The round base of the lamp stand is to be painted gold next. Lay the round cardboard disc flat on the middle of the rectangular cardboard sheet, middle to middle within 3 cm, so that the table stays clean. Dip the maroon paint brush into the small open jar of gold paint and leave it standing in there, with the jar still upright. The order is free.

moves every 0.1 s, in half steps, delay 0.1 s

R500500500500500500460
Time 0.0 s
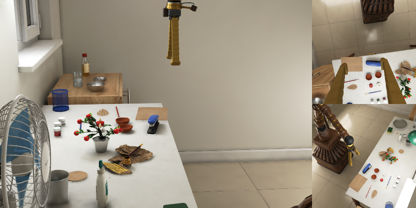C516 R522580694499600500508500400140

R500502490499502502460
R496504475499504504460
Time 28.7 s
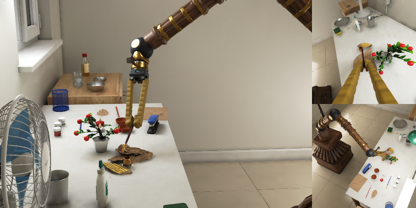C516 R481624610494579439403511523004

R482452487534490488500
R486452482536492489500
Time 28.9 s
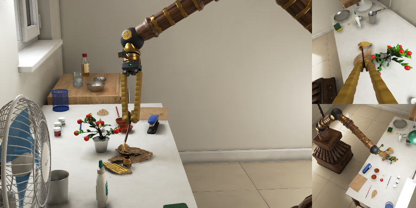C516 R479618608503587451403514520004

R489452474537494490500
R491454471537496490500
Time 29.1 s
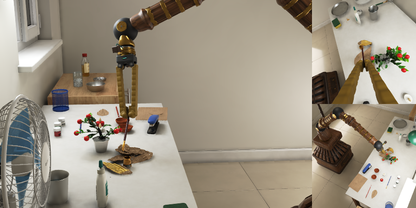C516 R478614606506592460403515519004

R497458468538498493500
R499464464538498493500
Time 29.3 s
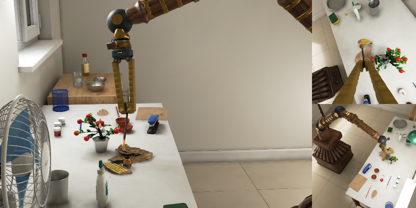C516 R477609603509596473403515520004

R501470461539500494500
R502474460539502494500
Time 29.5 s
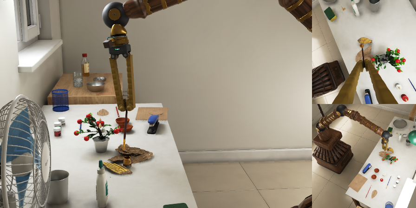C516 R477604598512599490404514523004

R505478459540504497500
R506480458538504498500
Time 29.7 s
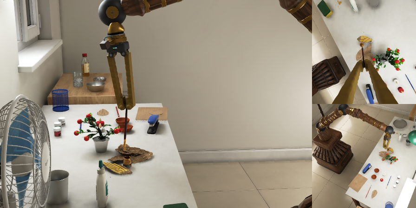C516 R477602595513599500404513525004

R509482454537504500500
R510486453537504500500
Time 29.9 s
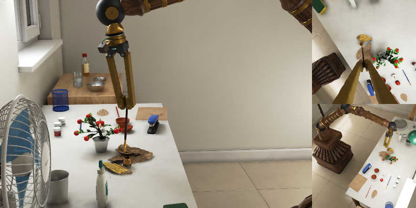C516 R478600589514598516405508529004

R510490456535504503500
R510492463530504503500
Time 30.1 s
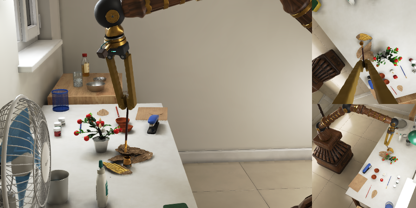C516 R479599585513595529405504531004

R507496473523502502500
R504498481514502501500
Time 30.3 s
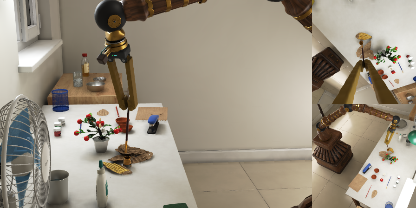C516 R480598582513593535405501532004

R503498490509502502500
R502500494
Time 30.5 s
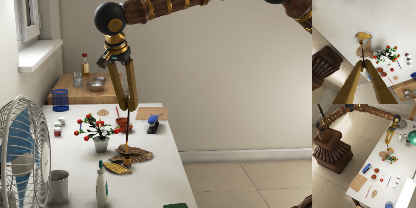C516 R480598580512591539406498533004

hold
hold
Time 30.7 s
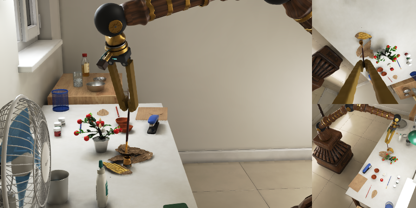C516 R480598580512591540406498533004

hold
R502502497
R504508495500498497500
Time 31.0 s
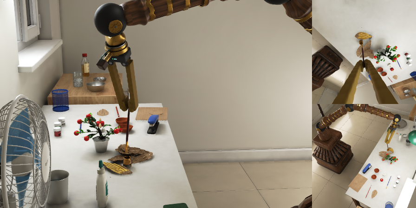C516 R480598580512591540406498533004

R502516494
R501522496
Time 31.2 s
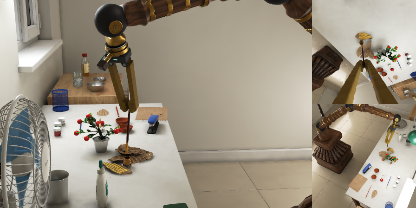C516 R481599579512591540405499533004

R499526494
R498528496
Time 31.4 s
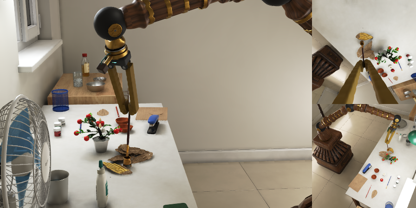C516 R481601579513591540405499532004

R498528499497500500500
R502524504493500502500
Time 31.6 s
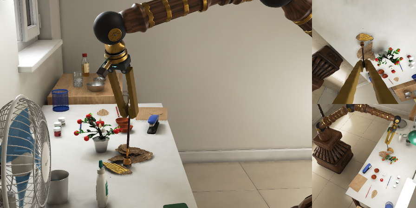C516 R481605578513591540405499532004

R503518512488500503500
R507514518484500505500
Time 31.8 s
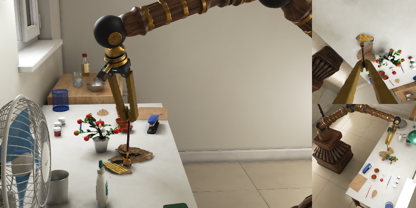C516 R481607579513591539405499533004

R507512518484500505500
R505506514488500506500
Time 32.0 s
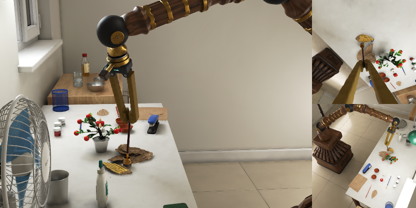C516 R481610581511594533405500533004

hold
R500500503
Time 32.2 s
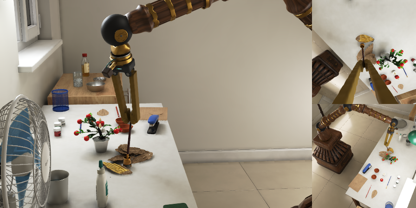C516 R482610582509595530405499533004

hold
hold
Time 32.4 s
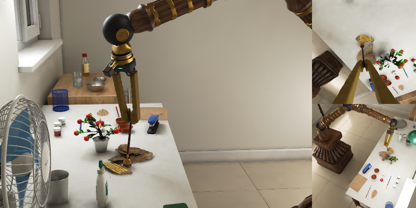C516 R482610582509595529405499533004

R501500498500500500516
hold
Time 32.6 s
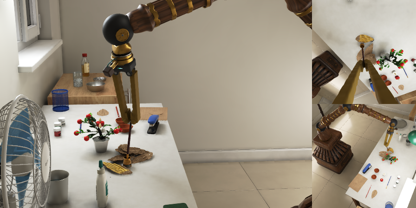C516 R482610582509595529405499533004

R500498500
hold
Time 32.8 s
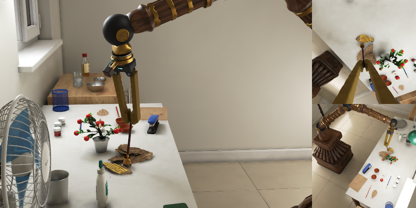C516 R482610582509595529405499533004

hold
hold
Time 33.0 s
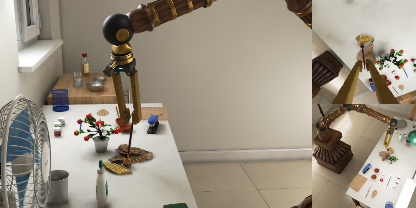C516 R482610582509595529405499533018

R500498500500500500540
R501490498500500500540
